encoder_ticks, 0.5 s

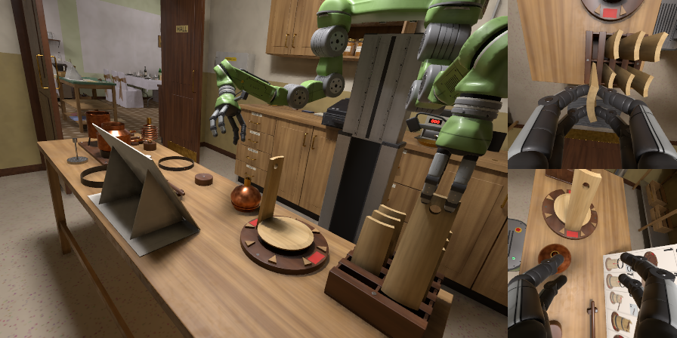R joints 26 -14 71 51 84 -126 23, 542 -249 273, 32 53 -78, 93 0 38, 83, tips 18 -50 147, 18 50 147, -18 50 147, -18 -50 147. L joints 19 13 77 16 47 -128 29, 582 364 304, 7 1 -100, -100 -3 -7, 4, tips 18 10 145, 18 -10 145, -18 -10 146, -18 10 146. Torso joints 786. Base. Camera 1134 391 484, -71 -61 -35, -68 72 11
2344,1889,2861,2628,3001,611,2306,83,18,-50,147,18,50,147,-18,50,147,-18,-50,147,2262,2199,2927,2225,2580,590,2380,4,18,10,145,18,-10,145,-18,-10,146,-18,10,146,786,0,0,2048

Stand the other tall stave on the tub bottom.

2344,1889,2861,2632,3004,607,2311,83,18,-50,147,18,50,147,-18,49,147,-18,-50,147,2107,2163,2989,2213,2573,555,2930,0,18,-21,124,18,33,112,-18,36,110,-18,-34,110,784,0,0,2048
